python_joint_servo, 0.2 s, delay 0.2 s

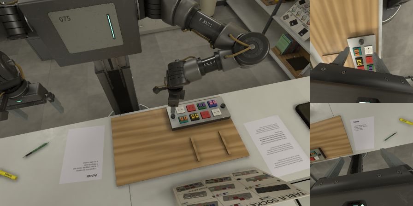R joints 123 33 -102 140 -72 22 -162, 367 -202 428, 0 0 -100, 0 -100 0, 110. L joints 83 43 -123 142 -69 -33 -107, 283 289 171, 0 0 -100, -93 38 0, 70. Torso joints 849. Base. Camera 745 130 935, -54 7 -84, 20 98 -4
right.servo_j([2.148, 0.569, -1.783, 2.446, -1.261, 0.391, -2.827])
right.gripper.move(0.110)
left.servo_j([1.449, 0.749, -2.147, 2.483, -1.207, -0.568, -1.872])
left.gripper.move(0.070)
torso.move(0.849)
base.move(0.000, 0.000, 0.000)

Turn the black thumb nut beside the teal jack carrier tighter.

finish()
